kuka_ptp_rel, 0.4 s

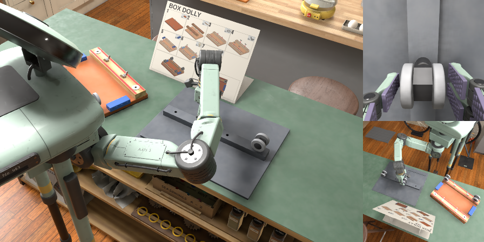R joints 69 102 -74 112 -72 100 -60, 652 -85 950, 0 0 -100, 96 28 0, 60. Torso joints 617. Base. Camera -90 -764 1894, 49 53 -69, 75 -66 2

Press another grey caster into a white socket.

PTP_REL {A1 -0.03, A2 -0.02, A3 -0.05, A4 -0.03, A5 -0.02, A6 -0.01, A7 -0.01}
GRIP(27.5)
